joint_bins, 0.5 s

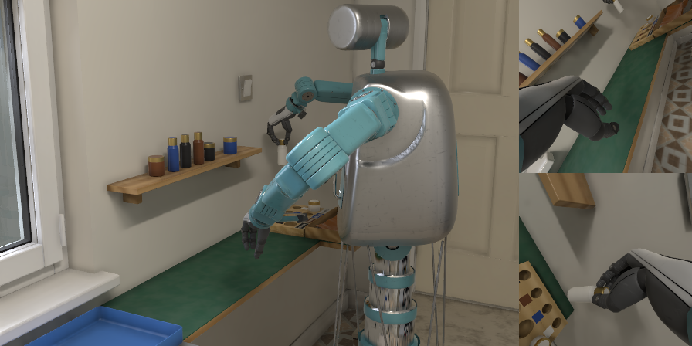R joints -31 83 41 124 52 -75 28, 417 -493 310, -3 -36 -93, 100 -5 -2, 14, tips 16 29 124, 21 56 125, 3 60 126. L joints 70 77 -109 129 24 -12 35, 344 199 143, 15 -21 -97, -56 79 -26, 26, tips 15 -27 124, 21 -67 125, 4 -68 125. Torso joints 339. Base. Camera -33 1699 678, 23 -95 -21, -97 -23 -1

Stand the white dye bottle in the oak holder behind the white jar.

106 123 110 100 97 151 160 0 127 128 128 128 128 128 128 127 127 128 128 128 128 128 128 128 70 128 128 128 128 128 128 128 128 128 128 128 128 128
